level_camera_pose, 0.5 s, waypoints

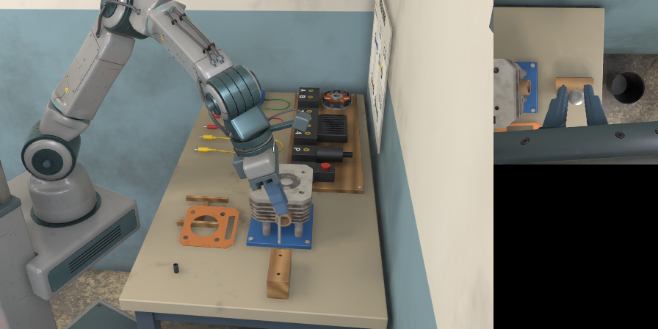R 41 587 808, 33 94 -3, -3 -2 -100, 20. Base. Camera 1619, -2 53 85, 100 3 0
R510647452533594497497498400020 B500500500

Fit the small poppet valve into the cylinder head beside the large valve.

R514636484533594505519499402000
